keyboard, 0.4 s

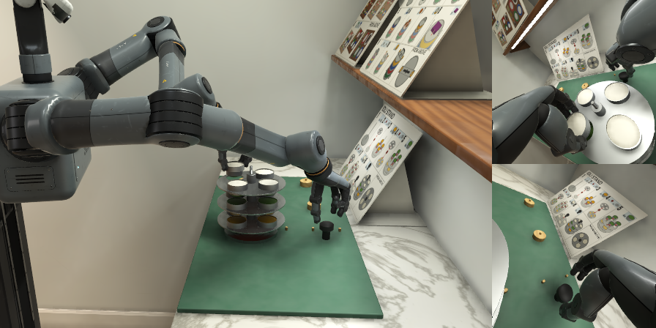R 204 479 1086, 0 100 0, 77 0 63, 56, tips 17 11 124, 27 83 124, 6 83 125, -13 40 67. L -30 370 1159, 0 100 0, -77 0 -63, 43, tips 17 -16 123, 26 -76 124, 6 -76 124, -14 -43 57. Base. Camera 561, 0 31 95, 100 0 0

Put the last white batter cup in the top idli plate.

L> d1 f4 w1 x15
